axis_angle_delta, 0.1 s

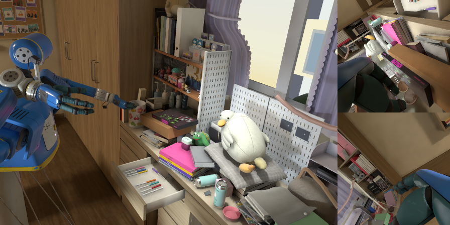R 363 -343 725, 93 33 -17, 32 -94 -12, 96, tips 15 -12 123, 21 106 124, 4 106 125. L 493 533 352, 84 48 -24, -48 87 9, 6, tips 15 -31 125, 16 -61 125, 7 -43 74. Base. Camera 523 -1159 1034, 11 91 -39, 99 -9 6

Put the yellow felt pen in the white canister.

right position: 0.0 0.0 0.0; rotation: 0.78 -0.51 0.37 0.1
left position: -0.4 -4.1 -3.3; rotation: -0.51 0.86 -0.05 10.1; gripper: 0.6; thumb: -0.1 0.0 0.0; index: 0.0 0.0 0.0; middle: -0.1 0.0 0.0
base: 0.0 0.0 0.0
